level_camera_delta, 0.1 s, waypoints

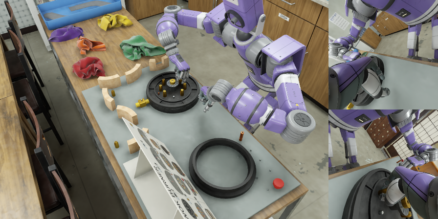R 42 910 1057, -15 96 -23, 76 -4 -65, 1, tips 13 37 123, 16 62 125, 7 45 62, -10 43 56. L 147 900 865, -25 97 1, 3 2 -100, 15, tips 15 -26 125, 15 -68 125, 7 -43 74, -10 -40 66. Base. Camera 967, -3 73 69, 100 4 0

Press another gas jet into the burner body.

R501489498500500500499t509543473i510453470m500500500r500498501 L500500500500500500501t500500500i500500500m500500500r500500500 B500500500
